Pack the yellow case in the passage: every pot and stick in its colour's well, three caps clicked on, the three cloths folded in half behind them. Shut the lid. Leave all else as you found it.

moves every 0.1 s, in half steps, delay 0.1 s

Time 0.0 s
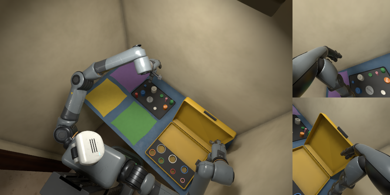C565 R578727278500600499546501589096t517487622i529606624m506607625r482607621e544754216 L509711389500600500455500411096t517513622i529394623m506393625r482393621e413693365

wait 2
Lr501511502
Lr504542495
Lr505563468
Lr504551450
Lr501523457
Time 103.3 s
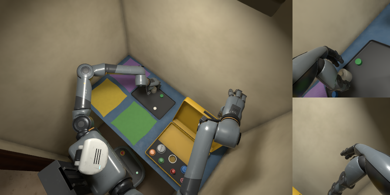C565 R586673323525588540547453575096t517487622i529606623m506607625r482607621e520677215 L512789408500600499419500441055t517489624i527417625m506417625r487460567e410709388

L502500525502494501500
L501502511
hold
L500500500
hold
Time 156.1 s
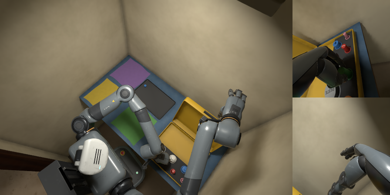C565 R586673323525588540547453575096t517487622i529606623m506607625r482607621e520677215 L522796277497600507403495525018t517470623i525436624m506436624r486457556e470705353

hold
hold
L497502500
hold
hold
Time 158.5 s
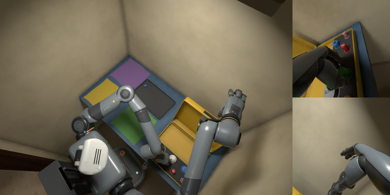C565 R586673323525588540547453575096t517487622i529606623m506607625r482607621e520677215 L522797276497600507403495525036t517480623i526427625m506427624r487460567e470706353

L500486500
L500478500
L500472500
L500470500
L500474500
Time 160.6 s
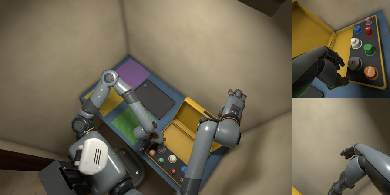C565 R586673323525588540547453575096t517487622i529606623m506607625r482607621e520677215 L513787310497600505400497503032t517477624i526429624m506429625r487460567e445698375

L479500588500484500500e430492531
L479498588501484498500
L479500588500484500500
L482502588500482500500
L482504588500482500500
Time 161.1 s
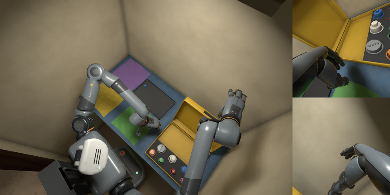C565 R586673323525588540547453575096t517487622i529606623m506607625r482607621e520677215 L508787331497600503401498489032t517477624i526429624m506429625r487460567e429698381

L482504588500484500500
L483506589500482500500
L485506590500482497500
L485508590500482497500e448504502
L486510589500482500500e457504500
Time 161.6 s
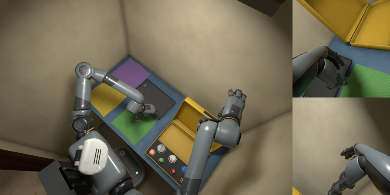C565 R586673323525588540547453575096t517487622i529606623m506607625r482607621e520677215 L503788355498600503404499473032t517477624i526429624m506429625r487460567e411701385

L487510587500480500500
L489510589500480500500
L490512590500482500500
L489512589498482499500
L487514590500482497500
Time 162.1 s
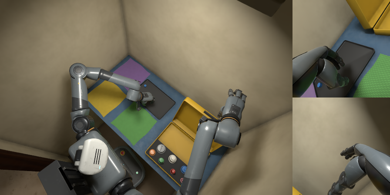C565 R586673323525588540547453575096t517487622i529606623m506607625r482607621e520677215 L500791379498600501410499457032t517477624i526429624m506429625r487460567e402703385

L490512590501482498500
L490514587500482500500
L489514589498482499500e499506502
L489514589500482497500
L491510586501484498500
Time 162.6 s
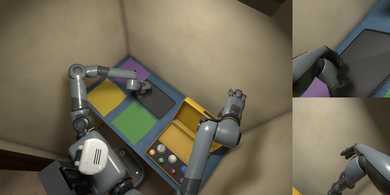C565 R586673323525588540547453575096t517487622i529606623m506607625r482607621e520677215 L497795403499600500418499442032t517477624i526429624m506429625r487460567e398706386

L490512581500484500500
L492510567500486500500
L494508553501488498500
L495506539501492498500
L496502526
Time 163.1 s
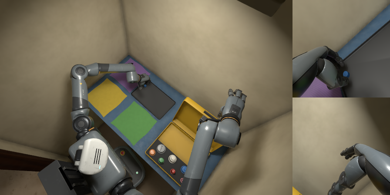C565 R586673323525588540547453575096t517487622i529606623m506607625r482607621e520677215 L495798422500600500427500432032t517477624i526429624m506429625r487460567e400709387

L498502511500498500500
hold
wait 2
L500498500
L500500500t500498500i500501501m500501500
L501502498
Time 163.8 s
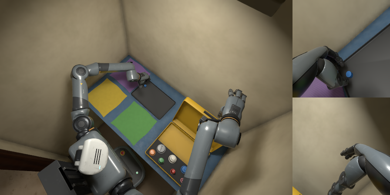C565 R586673323525588540547453575096t517487622i529606623m506607625r482607621e520677215 L494798424500600500427500432031t517477624i526429625m506429625r487460567e400710387

L503508497t500499500i500501500
L504514498
L504518498
L501522498
L500524500
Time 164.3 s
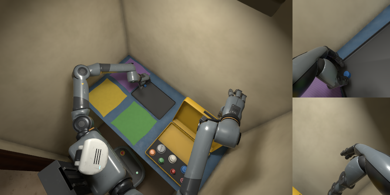C565 R586673323525588540547453575096t517487622i529606623m506607625r482607621e520677215 L495802423500600500427500432029t517476624i526430625m506430625r487460567e402711388

L500524500
L501520498
L498516499
L498510499
L500506500
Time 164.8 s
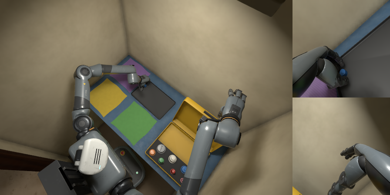C565 R586673323525588540547453575096t517487622i529606623m506607625r482607621e520677215 L495807423500600500427500432029t517476624i526430625m506430625r487460567e404713388

hold
L500500500
hold
Lt500497500i500503500m500504500
Lt500495500i500505500m500506500
Lt500495500m500506500
Lt500495500i500505500m500506500
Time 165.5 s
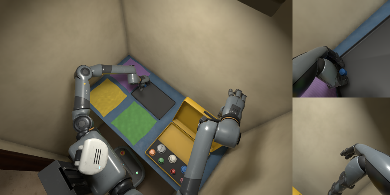C565 R586673323525588540547453575096t517487622i529606623m506607625r482607621e520677215 L495807423500600500427500432024t517474624i525433625m506433625r487460567e404713388

Lt500495500i500505500m500506500
Lt500495500i500505500m500506500
Lt499500500i499505500m500501499
Lt500493498i500503499m500504498r500500499
Lt502479493i499508497m500510495r500500497
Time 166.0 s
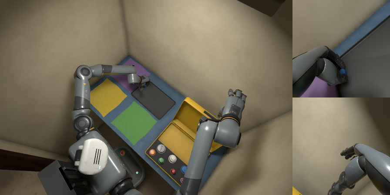C565 R586673323525588540547453575096t517487622i529606623m506607625r482607621e520677215 L495807423500600500427500432014t517470624i525439625m506439626r487460567e404713388

Lt504469487i499512495m500515493
Lt503476491i499510496m500512494r500500497
L500498500i499511496r500500497
L500492500r500500497
L500480500r500500497e497488497
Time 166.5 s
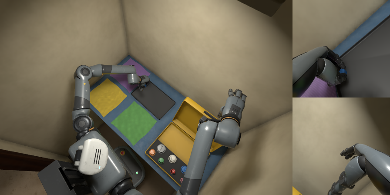C565 R586673323525588540547453575096t517487622i529606623m506607625r482607621e520677215 L495807423500600500427500432010t517467623i525439624m506440625r487460563e404713388

L500464500
L500452497r500500497
L503442484
L508438467500502500500
L510454443500508500500t503477491m500513494r500499498
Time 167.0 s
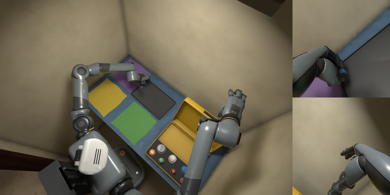C565 R586673323525588540547453575096t517487622i529606623m506607625r482607621e520677215 L496797422500600500427500432010t517467623i525439624m506440625r487460559e401709387

L516476421500516500500t503474489i499513495m500515493
L518490410500518500500t503475490m500514493r500499499
L518494410499516502500t502479492i499511496m500512494r500498499e508486497
L520494408499516502500e515484498
L518494410500516500500
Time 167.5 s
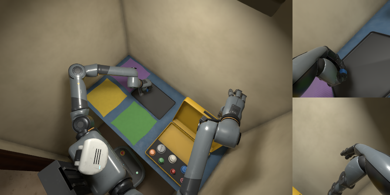C565 R586673323525588540547453575096t517487622i529606623m506607625r482607621e520677215 L500790402500600500419500441010t517467623i525440624m506440625r487458557e399705385

L518494410500514500500
L518494410499514502500
L518494410499516502500
L518494410498516499500
L518494410498514499500e538486496
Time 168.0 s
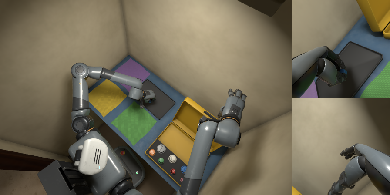C565 R586673323525588540547453575096t517487622i529606623m506607625r482607621e520677215 L505789377500600500412500453010t517467623i525440624m506440625r486457556e405702385

L517494408500514500500
L520494408500516500500
L521494409500516500500
L523494411500516500500t503477491i499512496m500513494
L525496410500516500500t502478492i499511496m500512495
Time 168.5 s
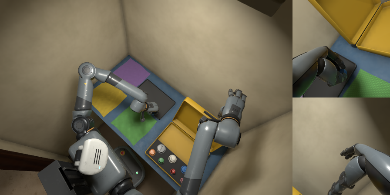C565 R586673323525588540547453575096t517487622i529606623m506607625r482607621e520677215 L511787351500600500406500467010t517467623i525440624m506440625r486457556e421699384

L527496412500516500500e568490483
L530496412498518499500e568488477
L534496413498518499500e569496476
L537496413500518500500e570502471
L539496417500518500500e569502467
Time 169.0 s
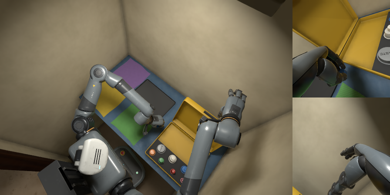C565 R586673323525588540547453575096t517487622i529606623m506607625r482607621e520677215 L518786329500600500402500481010t517467623i525439624m506440625r486457556e435698379

L540498418498518499500
L543498418498518499500t503477491i499512495m500514493
L546498418500518500500
L547498422500520500500
L550498422498520499500t503478492i499511496m500513494
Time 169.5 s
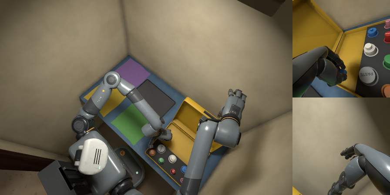C565 R586673323525588540547453575096t517487622i529606623m506607625r482607621e520677215 L530785305500600500400500499010t517467623i525440624m506440625r486457556e457701367

L550500424498518499500t504475490i499512495m500514493
L550500424498520499500t504472488i499514495m500515492
L553500424498520499500t504469486i499516494m500517491
L555500423498520499500
L555500423500520497500
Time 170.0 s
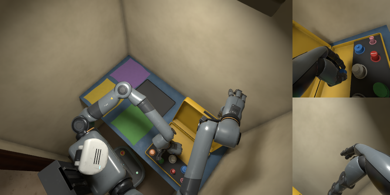C565 R586673323525588540547453575096t517487622i529606623m506607625r482607621e520677215 L543786286499600500401499515010t517466623i525440624m506440625r486457556e468706356

L552500426500518497500
L549500429498518499500
L547502435498518499500
L537512452500514497500
L524522470
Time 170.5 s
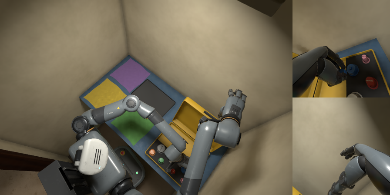C565 R586673323525588540547453575096t517487622i529606623m506607625r482607621e520677215 L556786266499600500405499533009t517466623i525440624m506440625r486457556e479715341

L510524485498502499500
L503522497t503473488i499514494m500515492
Lt502479492i499511496m500512495
hold
hold
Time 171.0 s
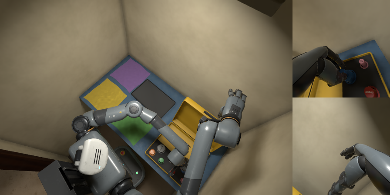C565 R586673323525588540547453575096t517487622i529606623m506607625r482607621e520677215 L560791262500600499407500536010t517467623i525440624m506440625r486457556e481720336

L500502500501500498500m500513494
hold
L500504500503500500500
L500506500
L500508500503500500500
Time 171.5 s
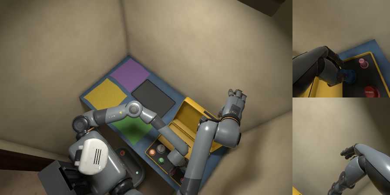C565 R586673323525588540547453575096t517487622i529606623m506607625r482607621e520677215 L560792262500600501407500536010t517467623i525439624m506440625r486457556e481720335

L502506501503500500500
L502506501503500500500
L499506502
L497508500
L500508500
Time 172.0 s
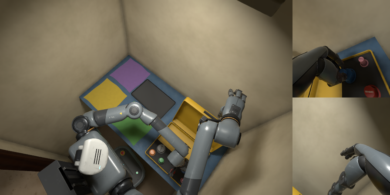C565 R586673323525588540547453575096t517487622i529606623m506607625r482607621e520677215 L560794262500600503407499536010t517467623i525439624m506440625r486457556e481721334

L500508500
L500506500
L498504499
L500502500
hold
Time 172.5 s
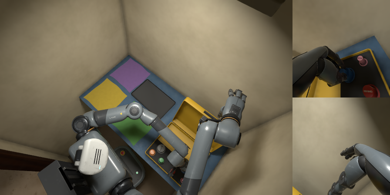C565 R586673323525588540547453575096t517487622i529606623m506607625r482607621e520677215 L560795262500600503407499536010t517467623i525439624m506440625r486457556e481721334

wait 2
L500502500
hold
L499506502
L499508502t503477491i499512495m500514493
L499508502502500501500
L500512500t503474489i499513495m500515493
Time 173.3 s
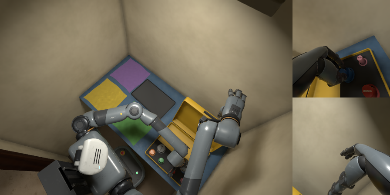C565 R586672323525588540547453575096t517487622i529606623m506607625r482607621e520677215 L560796262501600503407500536010t517467623i525440624m506440625r486457556e481722334

L500514500t504471487i499515494m500516492
L499514502500500503500t504469486
L499516502
L499518502
L499520502
